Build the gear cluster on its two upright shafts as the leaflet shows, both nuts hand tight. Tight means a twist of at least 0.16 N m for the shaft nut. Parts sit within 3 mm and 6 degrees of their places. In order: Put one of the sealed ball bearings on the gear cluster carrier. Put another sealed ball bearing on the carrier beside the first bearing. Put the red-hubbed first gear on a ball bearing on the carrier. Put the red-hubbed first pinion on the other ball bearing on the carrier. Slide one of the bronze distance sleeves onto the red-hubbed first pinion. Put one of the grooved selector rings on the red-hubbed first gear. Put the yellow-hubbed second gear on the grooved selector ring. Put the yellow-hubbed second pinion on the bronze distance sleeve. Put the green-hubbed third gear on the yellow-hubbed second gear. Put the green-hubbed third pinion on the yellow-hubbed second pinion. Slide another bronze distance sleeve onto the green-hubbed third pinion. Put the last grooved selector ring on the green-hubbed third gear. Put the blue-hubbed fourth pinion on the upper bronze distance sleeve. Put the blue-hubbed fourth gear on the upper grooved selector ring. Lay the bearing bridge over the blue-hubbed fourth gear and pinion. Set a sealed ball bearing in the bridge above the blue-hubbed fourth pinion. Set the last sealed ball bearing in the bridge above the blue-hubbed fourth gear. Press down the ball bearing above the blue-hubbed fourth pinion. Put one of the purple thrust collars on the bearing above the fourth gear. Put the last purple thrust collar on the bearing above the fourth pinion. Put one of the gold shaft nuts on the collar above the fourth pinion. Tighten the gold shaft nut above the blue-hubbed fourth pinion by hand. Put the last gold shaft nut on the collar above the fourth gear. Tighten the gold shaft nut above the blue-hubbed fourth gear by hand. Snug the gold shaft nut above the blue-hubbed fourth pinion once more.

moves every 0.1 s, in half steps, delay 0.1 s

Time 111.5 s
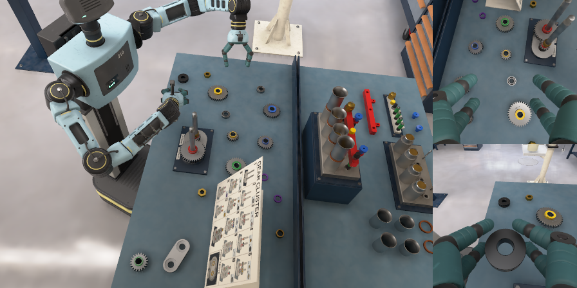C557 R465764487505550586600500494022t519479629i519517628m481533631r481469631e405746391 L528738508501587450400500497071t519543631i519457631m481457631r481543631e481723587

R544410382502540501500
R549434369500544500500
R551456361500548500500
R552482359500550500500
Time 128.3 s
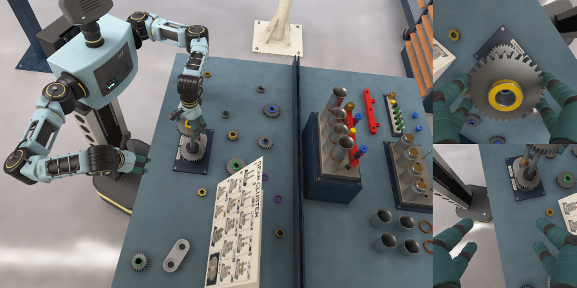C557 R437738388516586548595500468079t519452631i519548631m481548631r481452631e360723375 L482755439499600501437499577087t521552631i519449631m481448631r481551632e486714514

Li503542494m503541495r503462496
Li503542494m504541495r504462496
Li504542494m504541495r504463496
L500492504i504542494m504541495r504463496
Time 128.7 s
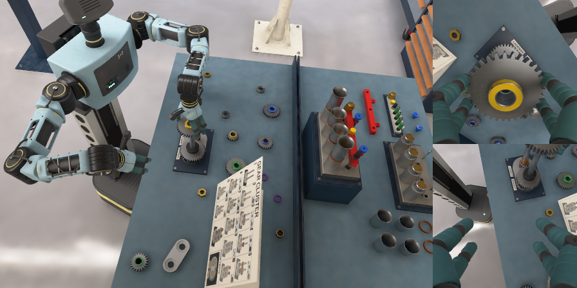C557 R437738388516586548595500468079t519452631i519548631m481548631r481452631e360723375 L482755439500600500437499577087t521552631i519449631m481448631r481551632e486714514

Li504542494m504541495r504463496
Li504542494m504541495r504463496
Li504542494m504541495r504463496
Lt496472499i504542494m504541495r504463496
Li504542494m505541495r505463496
Li505542494m505541495r505463496
L498496505i505542494m505541495r505463496
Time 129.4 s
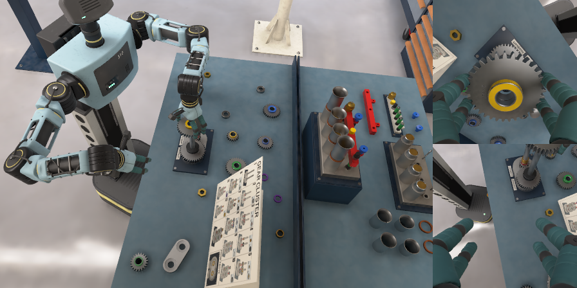C557 R437738388516586548595500468079t519452631i519548631m481548631r481452631e360723375 L483754439500600500437500577087t521552631i519449631m481448631r481551632e486714514

L499502508i505542494m505541495r505463496
L500512509500502500500i505542494m505541495r505463496
L501524507i505542494m505541495r505463496
L499538506i505542494m505541495r505463496
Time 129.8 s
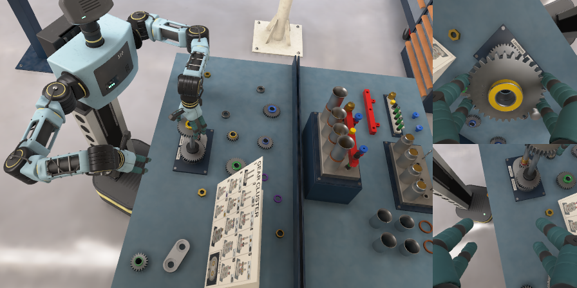C557 R437738388516586548595500468079t519452631i519548631m481548631r481452631e360723375 L483756439500600500437500578087t521552631i519449631m481448631r481551632e487715515

L498554505t495472499i505542494m506541495r506463496
L498566504502500495500i506542494m506541495r506463496
L495578502510502487500i506542494m506541495r506463496
L490576498524500471500i506542494m506541495r506463497e475514454
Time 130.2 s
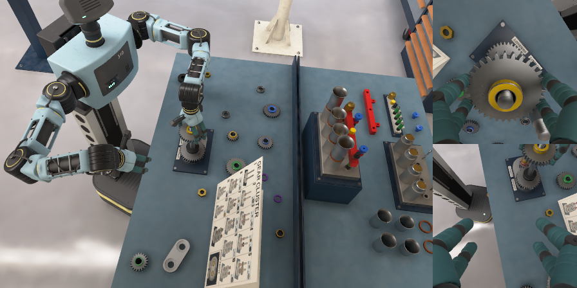C557 R438738388516586548595500468079t519452631i519548631m481548631r481452631e360723375 L483767440501600501437500578087t521552631i519449631m481448631r481551631e488719515

L487562494539500452500i506542494m506541495r506463496e447496413
L484554493546500441500i506542494m506541495r506463496e429500399
L484570493544502445500t498473500i500542495r500460497e423520402
L486578492531502459500e437532426
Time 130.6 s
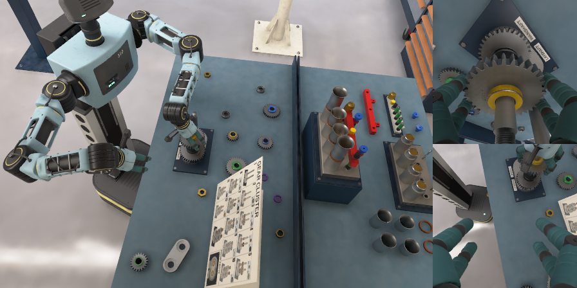C557 R437737389516586548595500468079t519452631i519548631m481548631r481452631e360722375 L483777440527594523437499578087t522551630i519447630m481447631r481551632e481720504

L487568494518502475500e457532455
L491538500t499485501i500522501m500521501r500485500e480520480
Lt501499500i500499500m500493500r500504499e492510492
L499506502t501502499i500498499m500473500r500515499
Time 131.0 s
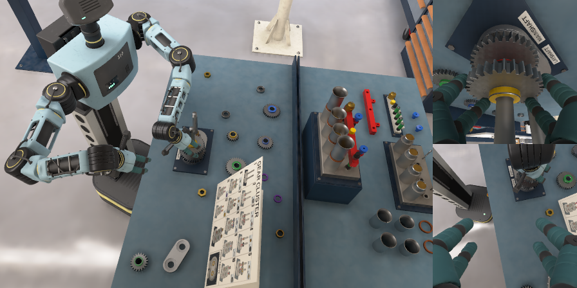C557 R437738388516586548595500468079t519452631i519548631m481548631r481452631e361724375 L482788439540586533437500578089t520552631i519447631m481471631r481534633e473725495

Lt501504499i500497499m500475499r500519499
Lt500510500i500491500m500481499r500518499
Lt499514500i500487500m500485499r500516499
L498498504t498509501i500491501r500512499
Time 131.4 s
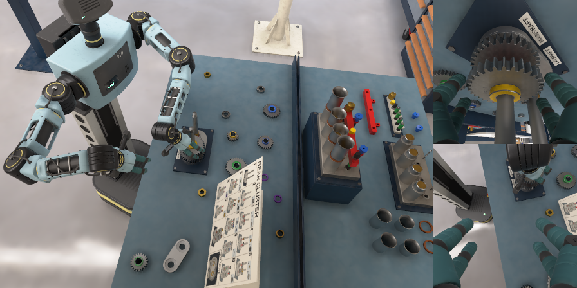C557 R437738388516586548595500468079t519452631i519548631m481548631r481452631e360723375 L482788439540586532438500578105t522561630i519440630m481441632r481556632e472725495

Lt497503501
Li500500501
hold
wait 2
L500486504495500507500
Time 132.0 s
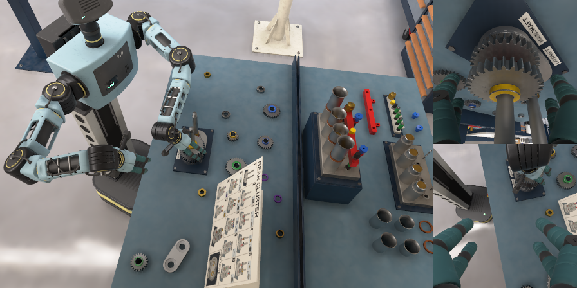C557 R437738388516586548595500468079t519452631i519548631m481548631r481452631e361723375 L482788439540586532438500578112t519567631i519433631m481434631r481566631e472725495

L500470504490500513500
L500442504480500526500
L502420505471500535500
L504402511465498544500
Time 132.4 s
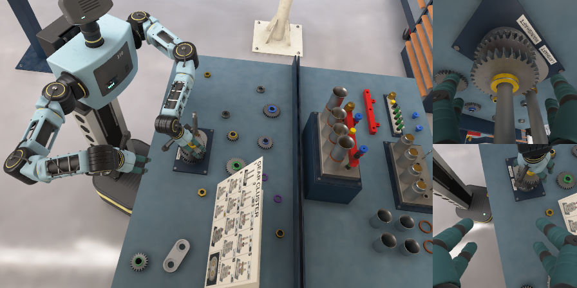C557 R437738388516586548595500468079t519452631i519548631m481548631r481452631e361723375 L481782438531592525438500578112t519567631i519434631m481434631r481566631e476723499

L504398521461496548500
L502408549459490548500e563490611
L503424582459482548500t500494500i500506500m500507500r500494500e564508647
L516456617457472549500t500488500i500512500m500513500r500488500e558530685
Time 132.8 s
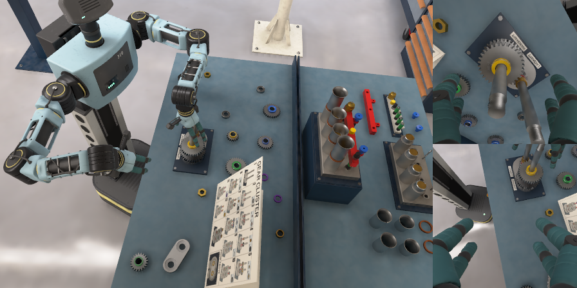C557 R437738388516586548595500468079t519452631i519548631m481548631r481452631e361723375 L481766443504600502435501576112t519566631i519434631m481434631r481565631e487719514

L533488637453466547500t500488500m500512500r500489500e535554717
L557524639452462544500t500489500i500510500m500512500r500489500e504568723
L577550628451462542500t500488500i500510500m500512500r500490500e472564711
L594574603450462539500t500489500i500511500m500511500r500490500
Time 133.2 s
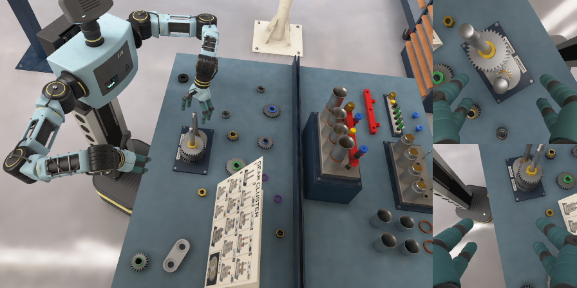C557 R437738389516586548595500468079t519452631i519548631m481548631r481452631e360723375 L488764464480594471421502561088t519551631i519447632m481448631r481552632e495727550

L608586578450464535500t500496500i500510500m500505500r500492500
L618594550450466528500t500497500i500503500m500504500r500497500
L624596526451466522500i500503500r500497500
L623594500453466518500t500496500i500503500m500506500r500496500
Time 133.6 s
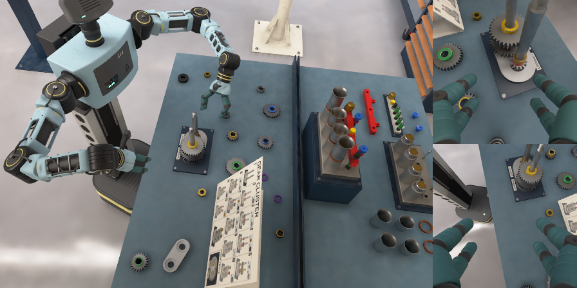C557 R437737389516586548595500468079t519452631i519548631m481548631r481452631e360723375 L507779476471574440410500543071t519543631i519456632m481456631r481544632e487737576

L616586481454468515500t500499500i500502500m500501500r500498500
L588566473463474510500t500496500i500505500m500506500r500495500
L559546476475480507500t500501500i500500499m500499500r500500499
L529524484487488501500m500498500
